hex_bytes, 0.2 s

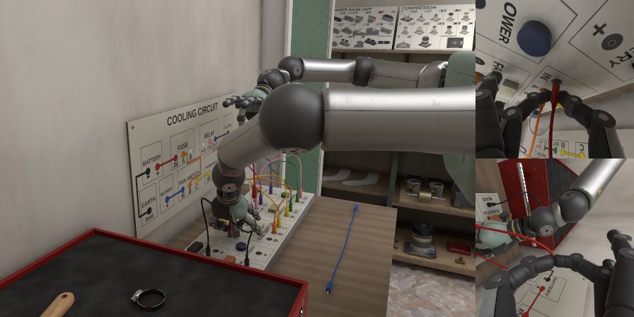R 10 210 922, -37 41 -83, -17 -91 -38, 0, tips 0 -10 128, 23 78 145, 0 5 131, -23 78 145. L -19 485 937, 0 84 54, -99 7 -10, 4, tips 0 12 143, 23 -78 145, 0 -9 146, -23 -81 144. Base. Camera 544, 0 29 96, 100 -1 0

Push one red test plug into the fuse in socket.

7FF7F5808800800800FFF800800800800800800800800800800800800830802838800800800FFF800800800800800800800800800800800800800800800
